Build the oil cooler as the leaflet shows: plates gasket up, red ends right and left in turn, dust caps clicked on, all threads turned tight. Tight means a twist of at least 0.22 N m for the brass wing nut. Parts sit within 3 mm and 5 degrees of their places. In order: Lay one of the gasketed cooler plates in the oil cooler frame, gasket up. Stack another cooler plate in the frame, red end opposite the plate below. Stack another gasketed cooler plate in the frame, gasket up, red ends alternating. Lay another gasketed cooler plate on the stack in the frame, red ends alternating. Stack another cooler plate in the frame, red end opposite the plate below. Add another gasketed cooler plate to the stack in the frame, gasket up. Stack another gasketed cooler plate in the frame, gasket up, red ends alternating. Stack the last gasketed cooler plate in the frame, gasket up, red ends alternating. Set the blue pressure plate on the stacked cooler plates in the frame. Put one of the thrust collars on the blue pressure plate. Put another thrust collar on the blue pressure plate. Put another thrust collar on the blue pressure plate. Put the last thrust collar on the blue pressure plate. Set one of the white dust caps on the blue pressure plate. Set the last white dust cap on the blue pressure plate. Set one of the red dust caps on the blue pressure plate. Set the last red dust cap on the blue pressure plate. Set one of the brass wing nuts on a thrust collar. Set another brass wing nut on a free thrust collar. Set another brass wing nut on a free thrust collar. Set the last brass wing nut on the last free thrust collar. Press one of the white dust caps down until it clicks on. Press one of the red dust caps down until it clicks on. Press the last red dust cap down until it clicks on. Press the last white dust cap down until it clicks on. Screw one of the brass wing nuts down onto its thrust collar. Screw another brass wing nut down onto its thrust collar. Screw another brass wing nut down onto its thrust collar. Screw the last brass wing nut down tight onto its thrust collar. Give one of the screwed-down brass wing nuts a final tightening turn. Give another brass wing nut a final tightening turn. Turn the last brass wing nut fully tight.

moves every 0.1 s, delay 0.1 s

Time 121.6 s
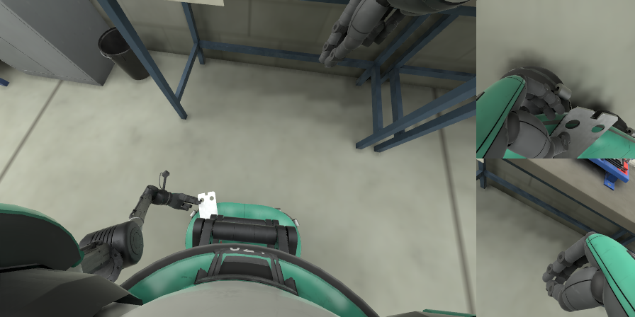C573 R539551313481598495525510596000t515543622i524551626m505550625r490542560l478541555e606551265 L445697258595519475518402495024t515473624i524434625m506433625r490460566l479461559e431592232 E505552

Lt500500501i500501500m500501500r500500501l500500501e510502505
L504499499t500501500r500500501l500500501
L508499498t500505501i501497501l500500501
L507499498
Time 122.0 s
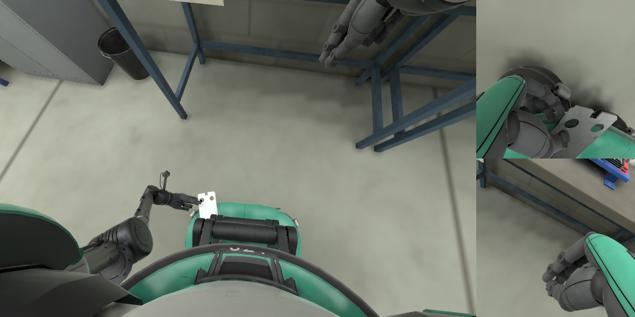C573 R539551313481598495525510596000t515543622i524551626m505550625r490542560l478541555e606551265 L447697258595519475518402495021t515471624i524435625m506434625r490460566l479461560e435593232 E505552

L503500499
hold
Lt500500501i500501500
Lt500496500i500505500m500504500
Lt500496500
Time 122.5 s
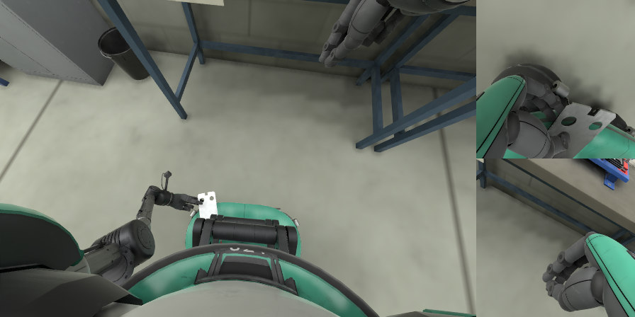C573 R539551313481598495525510596000t515543622i524551626m505550625r490542560l478541555e606551265 L447697257595519475518402495023t515472624i524435625m506434625r490460566l479461559e435593231 E505552

Lt500495500i500505500
Lt500496500i500505500m500504500
Lt500496500i500505500m500504500
Lt500496500i500505500
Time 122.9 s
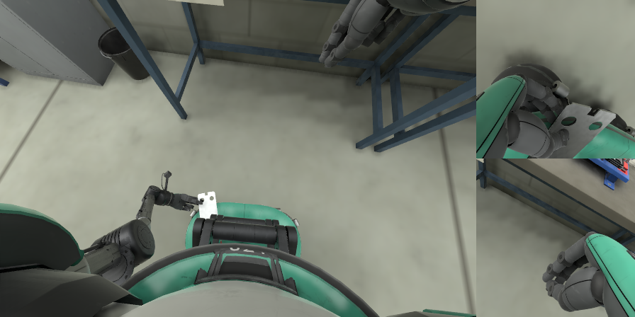C573 R539551313481598495525510596000t515543622i524551626m505550625r490542560l478541555e606551265 L447697257595519475518402495012t515467624i524441625m506439625r490460566l479461559e435593231 E505552

Lt500496500i500505500m500504500
Rt499502500 Lt499496500i500505500m500504500
Lt499498500i499505500m500504501
Lt500501500m500504501
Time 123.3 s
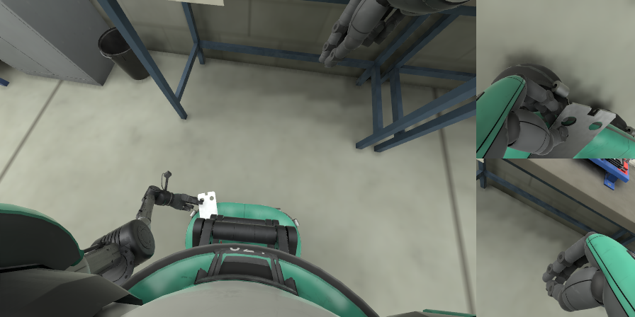C573 R539551313481598495525510596000t515543623i524551626m505550625r490542560l478541555e606551265 L447697257595519475518402495003t515463625i524447626m506444625r490460566l479461559e435593231 E505552

Lm500505500
Lt500494498i499503498m500502498
Lt501487496i499506498m500504497r500500497l500500498
Lt502481493i498508496m500506495l501500497
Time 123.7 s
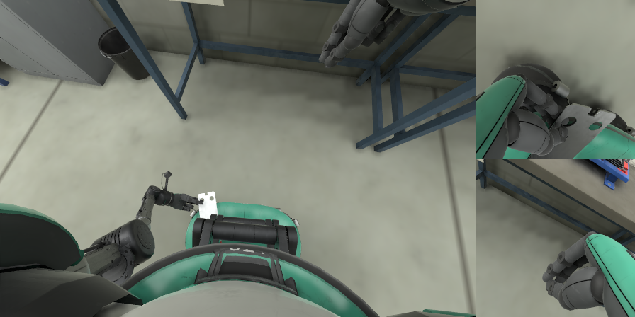C573 R539551313481598495525510596000t515543623i524551626m505550625r490542560l478541555e606551265 L447697257595519475518402495000t515463624i523450625m506447625r490460566l479461559e435593231 E505552

Rt500501499 Li498507497r500500497
Lt502483494i498507497r500500497l501499497
Rm500499499 Lr500500497
Lr500500497l500500498
Lr500500497l500500498
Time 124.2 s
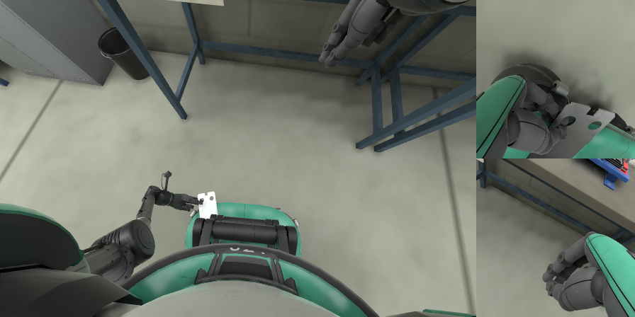C573 R539551313481598495525510596000t515543622i524551626m505550625r490542560l478541555e606551265 L448697257595519475518402495000t515461624i523450625m507447624r490460561l479460555e435593231 E505552

hold
Lm499507497r500499497l500499498
hold
hold
Lr499499499l500499499
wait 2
L498500503r500499499l500499499
L495500505
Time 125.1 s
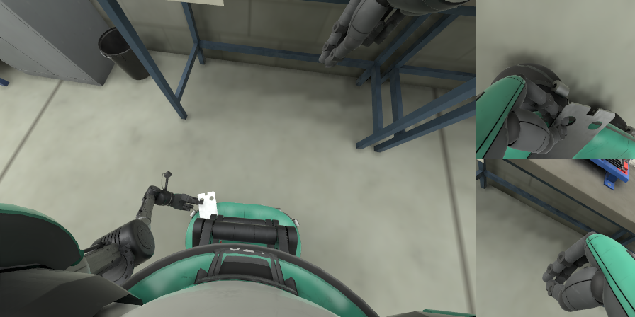C573 R539551313481598495525510596000t515543622i524551626m505550625r490542560l478541555e606551265 L447697257595519475518402495000t515461624i523450625m507447625r490459557l478458552e435593232 E505552

L493500507
Rm500498499 L493500506
L494499507
L494499506
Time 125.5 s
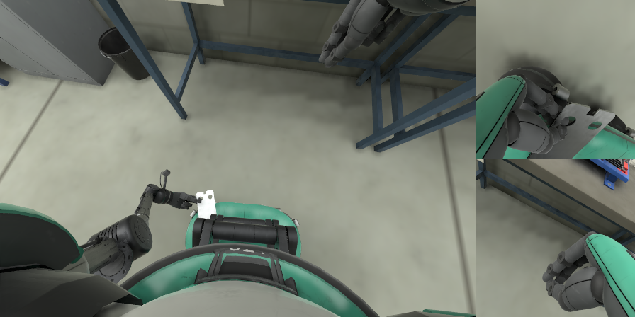C573 R539551313481598495525510596000t515543622i524551626m505550625r490542560l478541555e606551265 L445697260595519475518402495000t515461624i523450625m507447625r490458556l478458551e432592235 E505552

L494500506
L495500506
hold
hold
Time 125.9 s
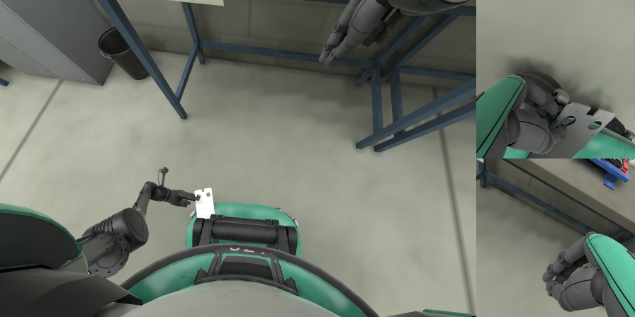C573 R539551313481598495525510596000t515543622i524551626m505550625r490542560l478541555e606551265 L443697262595519475518402495000t515461624i524450625m507447625r490458556l478458551e430592239 E505552

Rt499502500
L499500500
hold
hold
hold
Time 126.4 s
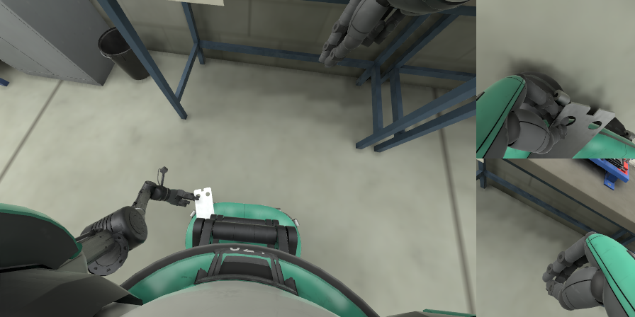C573 R539551313481598495525510596000t515544623i524551626m505550625r490542560l478541555e606551265 L443697262595519475518402495000t515461624i524450625m507447625r490458556l478458551e430592239 E505552

hold
Le506500503
hold
Le508500505
Rt500501499 Lt502491497i499504498m499504498
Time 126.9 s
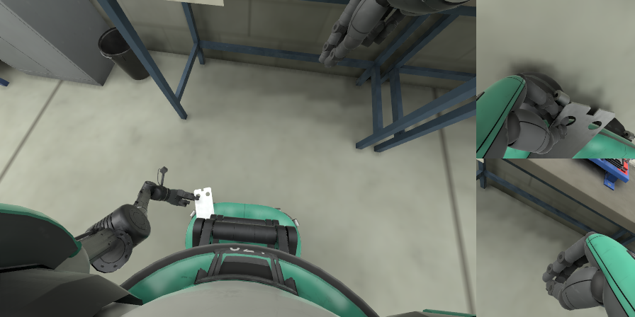C573 R539551313481598495525510596000t515544623i524551626m505550625r490542560l478541555e606551265 L443697262595519475518402495000t515461624i524450625m507447625r490458556l478458551e432592240 E505552

Lt500499500i500501500m500501500
Lt500501500i500499500m500499500
L500499500t500502500i500499500m500499500
Lt500502499i500498499m500498499
Lt500503500i500497500m500497500
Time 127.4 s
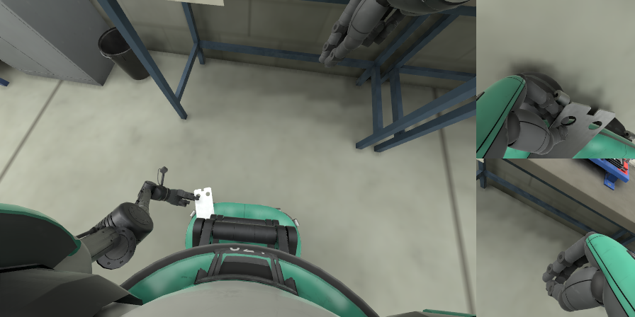C573 R539551313481598495525510596000t515543622i524551626m505550625r490542560l478541555e606551265 L443697262595519475518402495002t515463624i524448625m507445625r490458556l478458551e433592240 E505552

Lt500508500i500489500m500491500r500502502l500501501
L500500500i500488500m500491500r500502506l501502505
Lt500505500l501503505
Ll500501504
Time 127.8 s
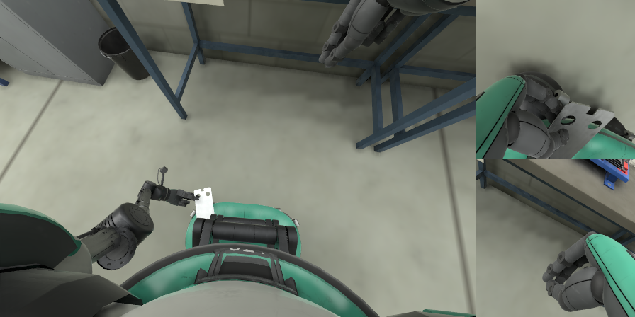C573 R539551313481598495525510596000t515543622i524551626m505550625r490542560l478541555e606551265 L443697262595519475518402495018t515470624i524438625m507437625r490460560l478459554e433592241 E505552

Lr500500502l500500503
Lr500500502l500500503
Lr500500502l500500502
Lr500500502
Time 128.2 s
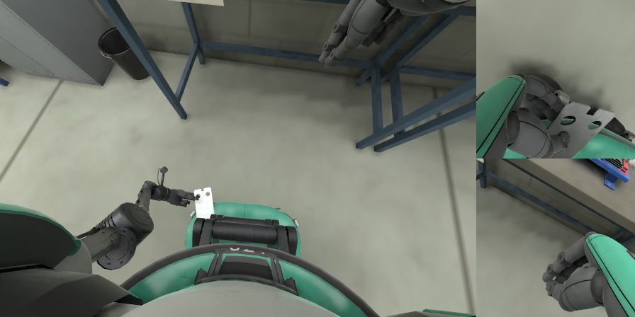C573 R539551313481598495525510596000t515543622i524551626m505550625r490542560l478541555e606551265 L443697263595519475518402495021t515471624i524435625m507435625r490460564l478460558e433592241 E505552

Lr500500502l501500501
Lr500500502
hold
Ll500501501
L500500498
L502500493500499500500
L503500490500498500500
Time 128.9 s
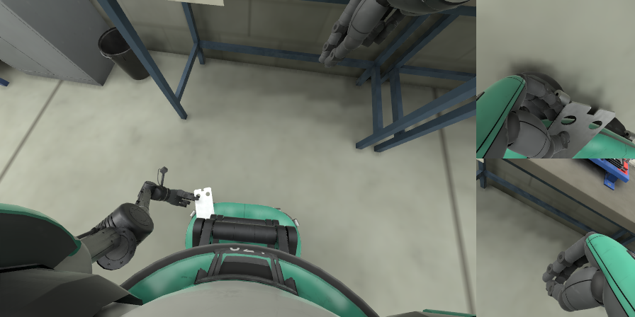C573 R539551313481598495525510596000t515543622i524551626m505550625r490542560l478541555e606551265 L443697261595519475518402495021t515471624i524435625m507435625r490460566l479461560e434592239 E505552

Rt499502500 L503500488499497500500
L502499488499497501500
L503499488500497500500e512502490
L503500490500498500500
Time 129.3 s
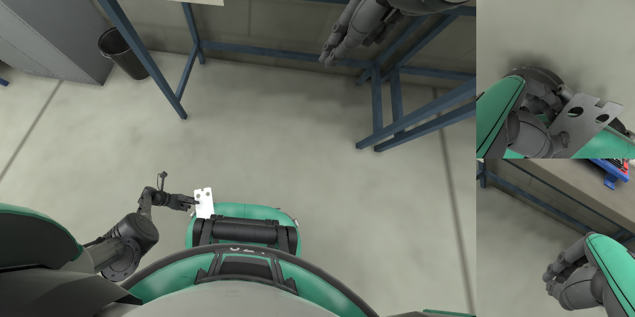C573 R539551313481598495525510596000t515543623i524551626m505550625r490542560l478541555e606551265 L444697256596520479519402496021t515471624i524435625m507435625r490460566l479461560e438593234 E505552

hold
hold
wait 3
Rt500501499 L500500501
hold
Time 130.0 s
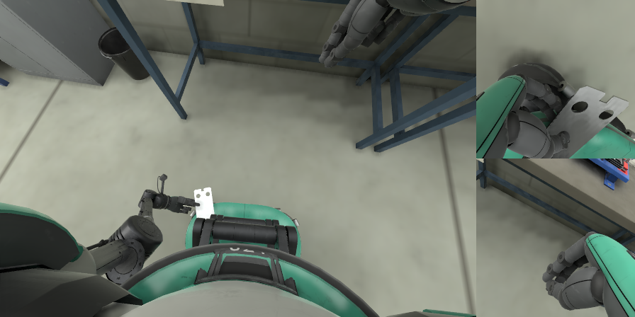C573 R539551313481598495525510596000t515543623i524551626m505550625r490542560l478541555e606551265 L445697255596520480519402497021t515471624i524435625m507435625r490460566l479461560e439593234 E505552

hold
hold
Lt500496500i500503500m500504500
L500499500
Li500503500m500504500
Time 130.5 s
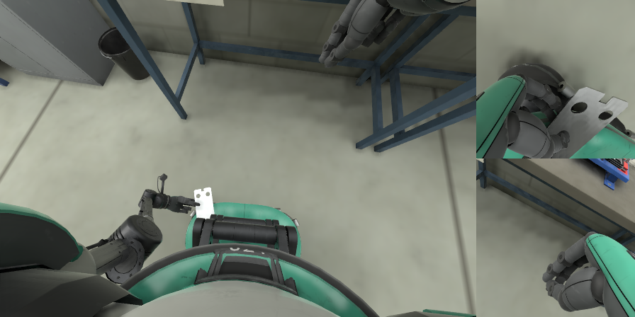C573 R539551313481598495525510596000t515543622i524551626m505550625r490542560l478541555e606551265 L444697256596520480519402496016t515469624i524437625m507438625r490460566l479461560e439593234 E505552

Lt500497500i500504500m500505500
Lt500497500
Lt500497500i500504500m500505500
Lt500497500i500504500m500505500
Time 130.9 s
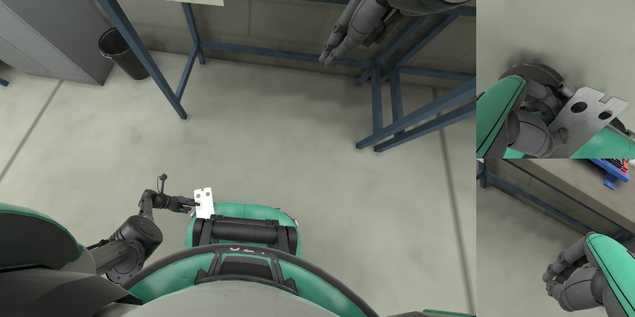C573 R539551313481598495525510596000t515543622i524551626m505550625r490542560l478541555e606551265 L445697256596520480519402496008t515465624i524441625m507443625r490460566l479461560e439593233 E505552

Lt500497500i500504500m500505500
Lt500497500i500504500m500505500
Lt500496500i500504500m499500500
Lt500501500i500504500
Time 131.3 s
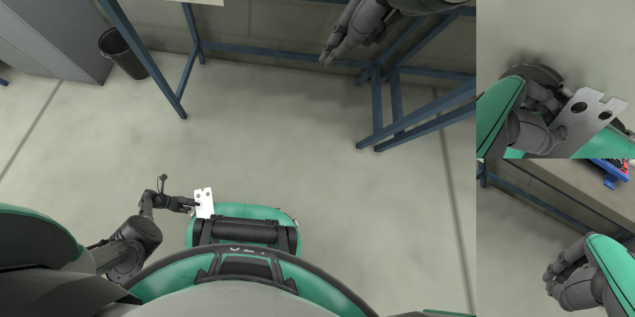C573 R539551313481598495525510596000t515543622i524551626m505550625r490542560l478541555e606551265 L444697256596520480519402496002t515463624i524446625m507446626r490460566l479461560e439593233 E505552

Lt500496499i499501500m499504499
Lt501488495i498505497m500509496r500499498l500499498
Lt502478491i497509495m500512494r500500497l501500497
Rt499502500 Lt502477490i497510495m499512493
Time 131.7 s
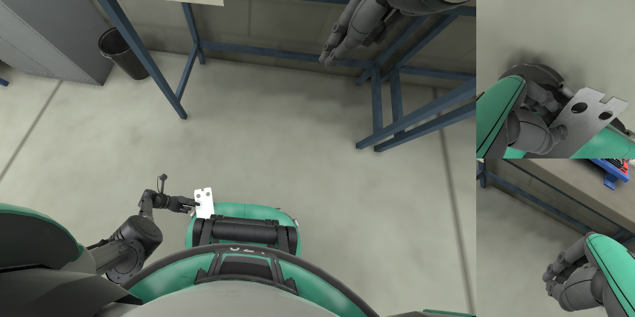C573 R539551313481598495525510596000t515543622i524551626m505550625r490542560l478541555e606551265 L445697256596520480519402496000t516461624i524447625m507447626r490460564l479461558e439593233 E505552

Lr500500497l501499497
Lr500500497l501500497
hold
Lt503479491i499510496r500500497l500500498
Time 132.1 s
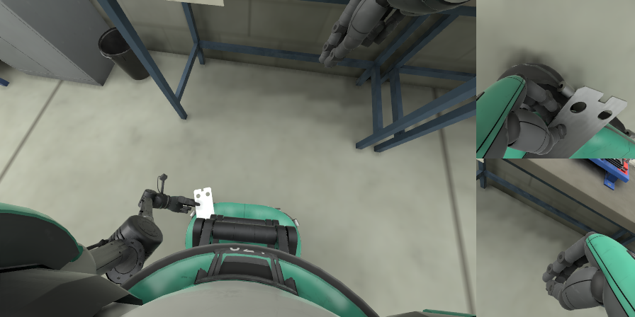C573 R539551313481598495525510596000t515543623i524551626m505550625r490542560l478541555e606551265 L445697256596519480519402496000t515461623i522447624m505447625r490460561l479461555e439593233 E505552

hold
Lr500499497l500500498
hold
Lm500512493l500499498
Rt500501499
Lr499499499
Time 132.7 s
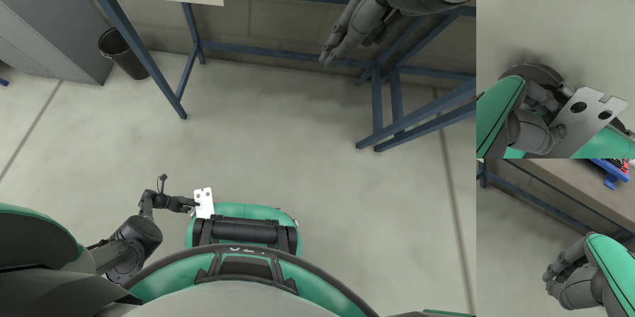C573 R539551313481598495525510596000t515543623i524551626m505550625r490542560l478541555e606551265 L445697256596520480519402496000t516461624i524447625m508447625r491459557l479460552e439593233 E505552

hold
Li497509496m497512493r499499499l500499499
L500498501
L499496501500500499500
L499494501500500497500m496513493r500498499
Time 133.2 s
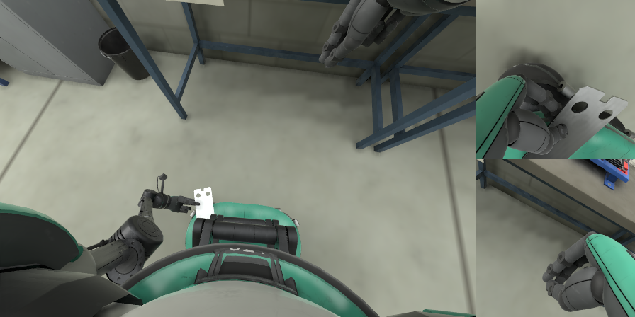C573 R539551313481598495525510596000t515543622i524551626m505550625r490542560l478541555e606551265 L444696256596519480519402496000t516461624i523447625m509448625r490458556l478458551e439593233 E505552

L498494501
L498494501499500497500
L499493501499499497500
L499493501500499497500
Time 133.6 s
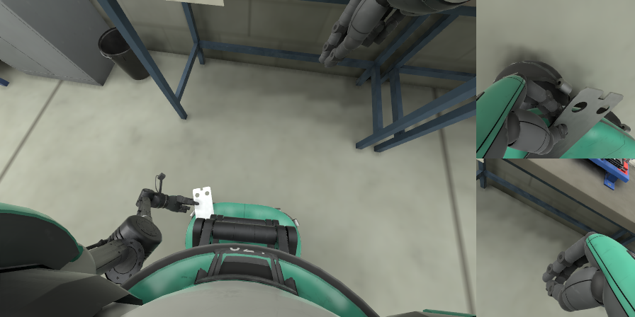C573 R539551313481598495525510596000t515543622i524551626m505550625r490542560l478541555e606551265 L444694256597515480515401497000t516461624i523447624m508448625r490457556l478458551e438593234 E505552

L499493501500500497500
L499494501
hold
Li499508497
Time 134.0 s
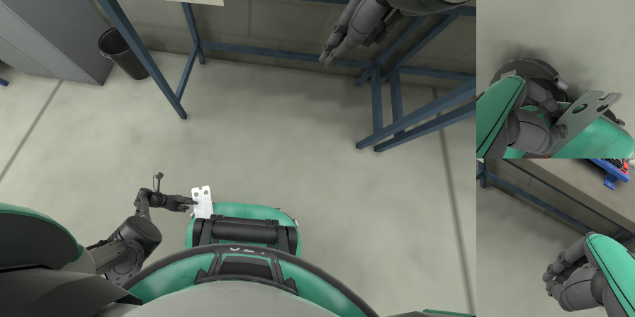C573 R539551313481598495525510596000t515543622i524551626m505550625r490542560l478541555e606551265 L443692257597513480512401497000t516461624i523447624m508448625r490457556l478458551e438593233 E505552

hold
Rt499502500
L497498501499500501500
L491495503498500505500
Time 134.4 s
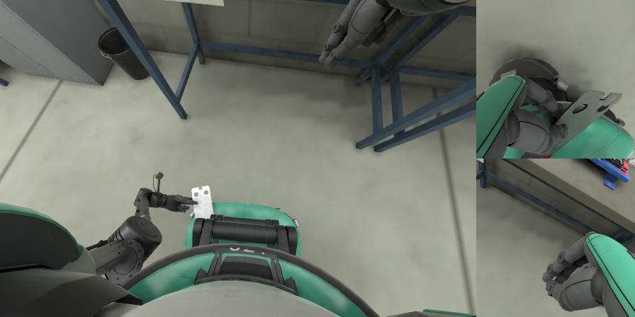C573 R539551313481598495525510596000t515543623i524551626m505550625r490542560l478541555e606551265 L443691257597513480513401498000t516461624i523447625m508448625r490457556l478458551e438593233 E505552

L487492505497499508500e510501486
L487491505497499510500e508500482
L487491505497500510500t501478490i499507497e504499482
L487491506497500509500e501498484
